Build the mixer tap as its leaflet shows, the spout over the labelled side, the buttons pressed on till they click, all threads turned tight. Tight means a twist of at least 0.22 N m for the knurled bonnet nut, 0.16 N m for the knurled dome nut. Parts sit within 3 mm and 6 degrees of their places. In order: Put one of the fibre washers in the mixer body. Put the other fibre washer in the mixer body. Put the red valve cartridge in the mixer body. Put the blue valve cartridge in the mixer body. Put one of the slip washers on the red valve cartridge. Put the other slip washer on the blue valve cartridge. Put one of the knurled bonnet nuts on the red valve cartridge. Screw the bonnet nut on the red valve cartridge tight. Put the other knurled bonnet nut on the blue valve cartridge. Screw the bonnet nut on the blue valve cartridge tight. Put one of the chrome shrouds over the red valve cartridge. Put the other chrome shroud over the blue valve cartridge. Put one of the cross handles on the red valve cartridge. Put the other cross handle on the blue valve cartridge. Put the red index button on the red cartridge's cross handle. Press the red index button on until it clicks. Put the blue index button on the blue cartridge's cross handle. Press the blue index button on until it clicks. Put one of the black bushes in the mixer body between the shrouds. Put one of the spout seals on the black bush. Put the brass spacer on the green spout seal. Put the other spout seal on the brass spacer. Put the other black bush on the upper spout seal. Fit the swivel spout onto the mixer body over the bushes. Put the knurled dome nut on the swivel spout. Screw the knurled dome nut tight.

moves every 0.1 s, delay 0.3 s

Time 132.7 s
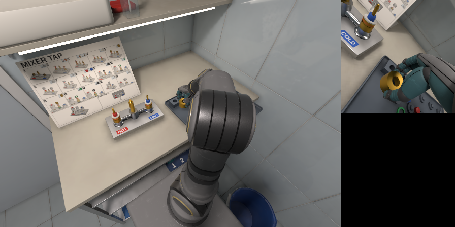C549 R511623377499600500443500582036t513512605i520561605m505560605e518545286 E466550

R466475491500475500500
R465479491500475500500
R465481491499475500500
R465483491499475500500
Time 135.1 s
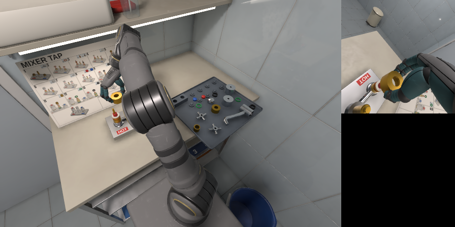C549 R444602358501600499426500432036t512512605i520561605m505560605e485557306 E466550

R496515499
R499511500500497500500
hold
R501502500
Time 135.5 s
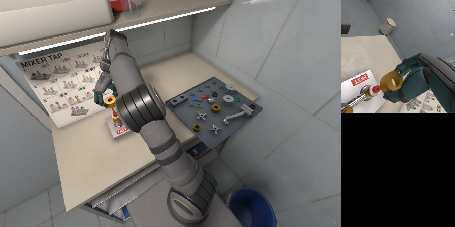C550 R442609355500600499440500420036t512512605i520561605m505560605e485563307 E466550

hold
hold
hold
hold
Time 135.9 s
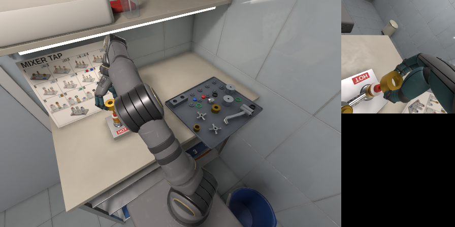C549 R438609357500600500441500419036t512512605i520561605m505560605e481561308 E466550

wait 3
R500502500
R500505499t502514498m500493498
R500511499e496502498
R501515499e495503498
R501519500e495503499
R501520500
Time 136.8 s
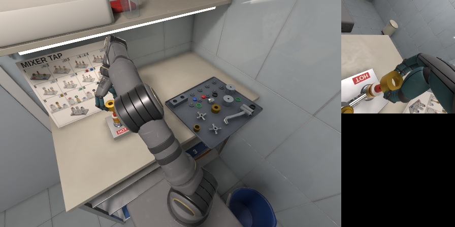C549 R438610357500600499441500419036t513512605i520561605m505560605e481561308 E466550

R500520501
R500521501
R500520500
R501520500
